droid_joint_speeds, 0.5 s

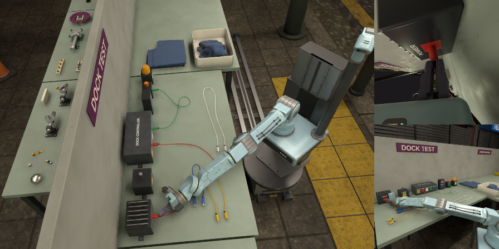R joints -10 78 -33 28 158 10 140, 977 51 44, 99 3 -12, -12 0 -99, 5. Torso joints 389. Base. Camera 1162 559 1297, -37 -52 -77, -78 62 -5

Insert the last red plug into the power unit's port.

[0.00, 0.00, -0.01, 0.00, 0.01, 0.00, 0.00, 0.62, 0.000, 0.000, 0.000, 0.000]
